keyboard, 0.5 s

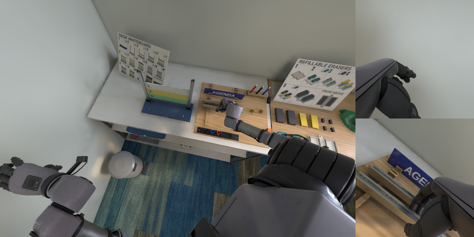R 314 831 446, 1 100 5, 17 -5 98, 25, tips 15 26 124, 22 68 125, 5 66 124, -11 40 66, -27 38 60. L -475 473 34, -65 71 26, 72 69 -9, 96, tips 15 12 123, 26 -105 124, 5 -106 125, -16 -106 122, -40 -102 103. Base. Camera 869, 0 91 40, 100 0 0

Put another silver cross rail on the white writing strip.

R> r2 w4 x25 thumb 4 35 -16 index -2 -20 -7 middle 0 -19 -8 ring 0 0 -5 little 0 0 -3
